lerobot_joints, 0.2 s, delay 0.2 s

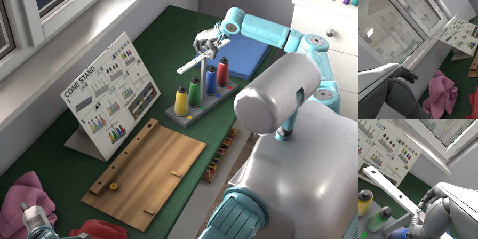R joints 91 65 -70 84 70 -65 26, 619 -443 957, 1 2 -100, 99 -11 1, 7, tips 18 31 107, 18 62 108, 6 45 63. L joints 24 52 28 105 76 -80 -18, 515 459 996, 34 -14 -93, -88 31 -36, 96, tips 15 12 123, 21 -106 124, 4 -106 125. Torso joints 226. Base. Camera -173 812 2034, 43 -59 -69, -81 -59 0
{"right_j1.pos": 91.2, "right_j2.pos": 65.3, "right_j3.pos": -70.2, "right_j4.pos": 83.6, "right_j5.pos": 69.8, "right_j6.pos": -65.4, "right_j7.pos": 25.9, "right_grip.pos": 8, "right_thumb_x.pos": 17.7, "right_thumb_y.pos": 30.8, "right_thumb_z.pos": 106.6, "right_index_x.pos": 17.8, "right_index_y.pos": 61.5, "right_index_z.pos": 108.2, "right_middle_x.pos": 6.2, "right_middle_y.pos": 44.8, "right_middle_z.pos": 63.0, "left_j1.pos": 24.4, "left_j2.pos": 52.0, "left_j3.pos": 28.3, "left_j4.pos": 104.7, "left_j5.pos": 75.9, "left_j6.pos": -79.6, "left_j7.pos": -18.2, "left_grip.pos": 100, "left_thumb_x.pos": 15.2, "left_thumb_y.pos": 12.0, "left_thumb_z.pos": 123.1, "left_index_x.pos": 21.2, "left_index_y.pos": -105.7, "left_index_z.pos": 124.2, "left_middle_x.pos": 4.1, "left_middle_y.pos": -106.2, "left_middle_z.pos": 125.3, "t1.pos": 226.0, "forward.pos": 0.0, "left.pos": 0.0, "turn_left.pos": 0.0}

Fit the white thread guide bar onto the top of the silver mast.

{"right_j1.pos": 91.2, "right_j2.pos": 65.3, "right_j3.pos": -70.1, "right_j4.pos": 83.2, "right_j5.pos": 70.0, "right_j6.pos": -65.3, "right_j7.pos": 25.5, "right_grip.pos": 12, "right_thumb_x.pos": 17.8, "right_thumb_y.pos": 27.6, "right_thumb_z.pos": 106.5, "right_index_x.pos": 17.7, "right_index_y.pos": 64.2, "right_index_z.pos": 108.4, "right_middle_x.pos": 6.2, "right_middle_y.pos": 44.8, "right_middle_z.pos": 62.9, "left_j1.pos": 24.4, "left_j2.pos": 52.0, "left_j3.pos": 28.3, "left_j4.pos": 104.7, "left_j5.pos": 75.9, "left_j6.pos": -79.6, "left_j7.pos": -18.2, "left_grip.pos": 100, "left_thumb_x.pos": 15.1, "left_thumb_y.pos": 12.0, "left_thumb_z.pos": 123.1, "left_index_x.pos": 21.2, "left_index_y.pos": -105.7, "left_index_z.pos": 124.2, "left_middle_x.pos": 4.1, "left_middle_y.pos": -106.2, "left_middle_z.pos": 125.3, "t1.pos": 226.0, "forward.pos": 0.0, "left.pos": 0.0, "turn_left.pos": 0.0}
